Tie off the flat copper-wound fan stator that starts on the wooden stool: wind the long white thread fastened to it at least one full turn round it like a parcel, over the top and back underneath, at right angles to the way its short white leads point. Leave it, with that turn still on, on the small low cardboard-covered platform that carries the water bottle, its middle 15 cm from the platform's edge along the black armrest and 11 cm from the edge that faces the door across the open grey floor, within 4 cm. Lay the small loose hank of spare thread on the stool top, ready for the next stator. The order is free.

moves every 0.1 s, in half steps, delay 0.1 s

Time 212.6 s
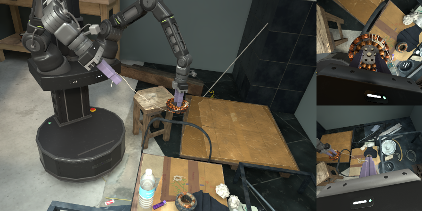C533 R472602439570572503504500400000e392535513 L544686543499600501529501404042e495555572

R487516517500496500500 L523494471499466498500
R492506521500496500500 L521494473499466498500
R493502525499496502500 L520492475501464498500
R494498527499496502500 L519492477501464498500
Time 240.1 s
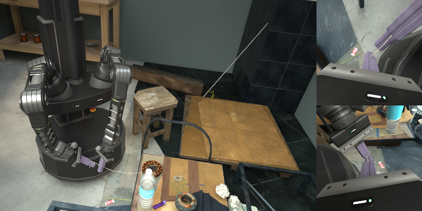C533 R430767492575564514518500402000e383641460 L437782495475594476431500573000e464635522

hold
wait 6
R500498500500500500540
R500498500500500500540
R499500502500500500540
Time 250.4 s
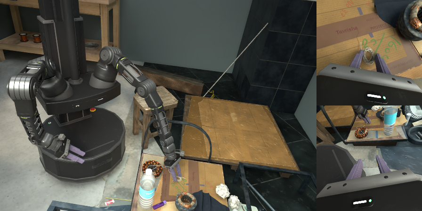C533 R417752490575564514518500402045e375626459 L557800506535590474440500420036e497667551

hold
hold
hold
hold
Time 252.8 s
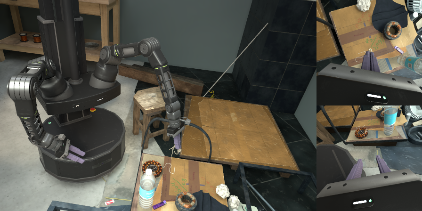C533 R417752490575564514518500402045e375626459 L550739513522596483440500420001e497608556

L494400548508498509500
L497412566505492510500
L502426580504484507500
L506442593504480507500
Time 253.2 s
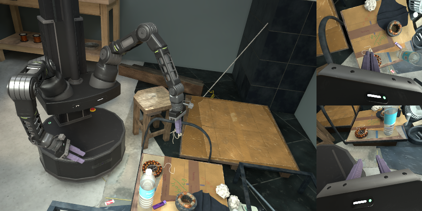C533 R417752490575564514518500402045e375626459 L549719525517598488444500417001e492592567

L508456600502480507500
L512468608503480505500
L512478608503480505500
L510484609503480505500
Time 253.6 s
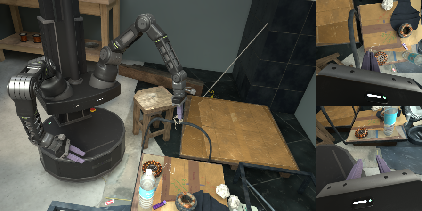C533 R417752490575564514518500402045e375626459 L551710548515599492457500410001e489583580

L509488611503480505500
L503490609501480504500
L497492610501478504500
L489496609503478505500
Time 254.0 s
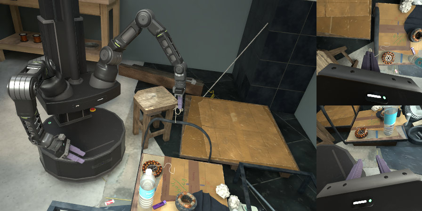C533 R417752490575564514518500402045e375626459 L552708572512599495472499404001e488580591

L481500609503478503500
L475502607501478502500
L468506603501478502500
L458510602502478501500
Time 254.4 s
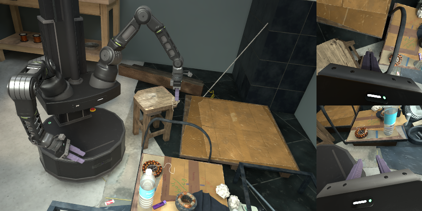C533 R417752490575564514518500402045e375626459 L548708596510599499489500401001e485578600

L451514596500476500500
L446518592500476500500
L441520589500478500500
L435520587500478500500
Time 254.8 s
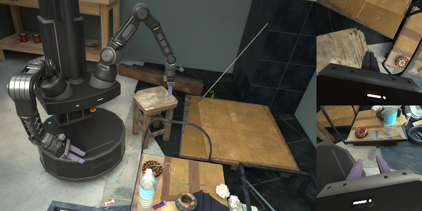C533 R417752490575564514518500402045e375626459 L536712617510599500507500400001e481576607

L434522585500478500500
L435524585502478501500
L438526582502478501500
L447534568500482500500
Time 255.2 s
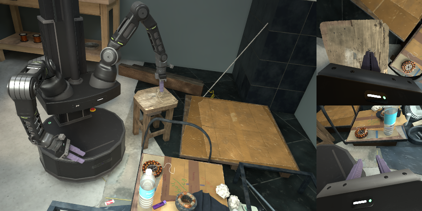C533 R417752490575564514518500402045e375626459 L522717636510599503523500403001e478576613

L460544551500488500500
L479552527
L493552508
L499542502
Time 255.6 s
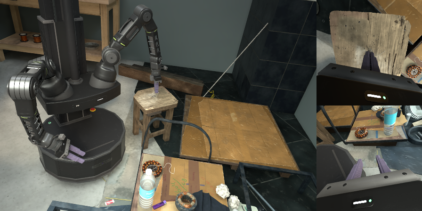C533 R417752490575564514518500402045e375626459 L515727645510599503531500405001e483581619

L500530500
L500516500
L500504500
L500498500500498500500
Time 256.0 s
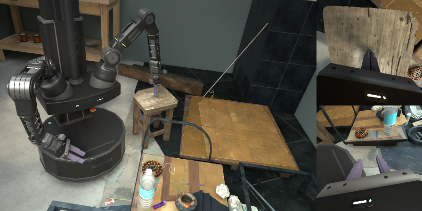C533 R417751490575564514518500402045e375626459 L515733645510599503531500405001e487586623

hold
hold
L500500500500500500540
L500500500500500500540
L500498500500500500540
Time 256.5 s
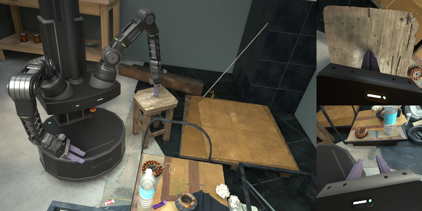C533 R417752490575564514518500402045e375626459 L515733645510599503531500405001e487586623

L500498500500500500540
L498500499500500500540
L498500499500500500533
hold
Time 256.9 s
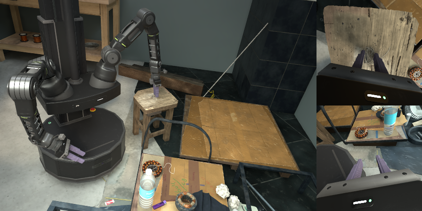C533 R417752490575564514518500402045e375626459 L515733645510599503531500405035e487586623

hold
hold
hold
L500496500
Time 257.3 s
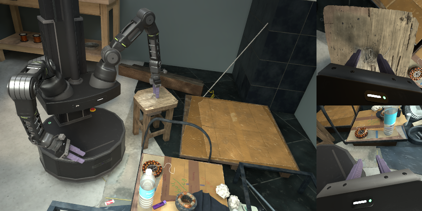C533 R417752490575564514518500402045e375626459 L515733645510599503531500405055e487586623

L502484501
L503468503
L503448503
L505434504
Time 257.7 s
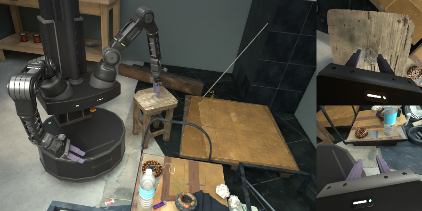C533 R417752490575565514518500402045e375626459 L516728646510599503531500405055e486584621

L507430504
L505432506500500500500
L503446505
L501462502
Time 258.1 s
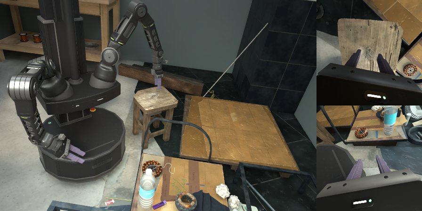C533 R417752490575564514518500402045e375626459 L517713646510599503531500405055e475575616

L501480502
hold
L500500500
hold
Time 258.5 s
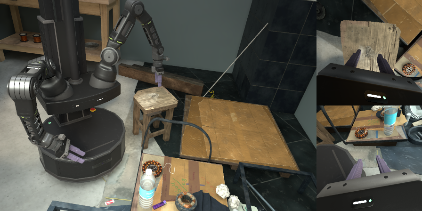C533 R417752490575564514518500402045e375626459 L517709647510599503531500405055e470573616

hold
hold
hold
hold
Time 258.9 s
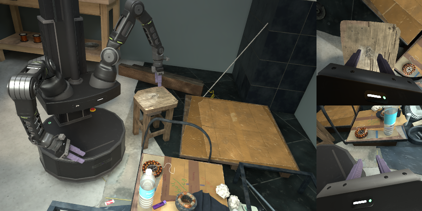C533 R417752490575564514518500402045e375626459 L517709647510599503531500405055e470573616

hold
hold
hold
hold
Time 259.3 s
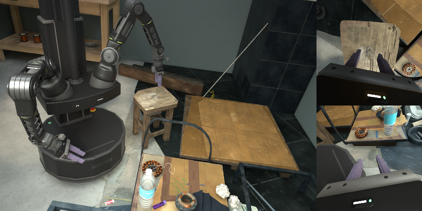C533 R417752490575564514518500402045e375626459 L517709647510599503531500405055e470573616

done
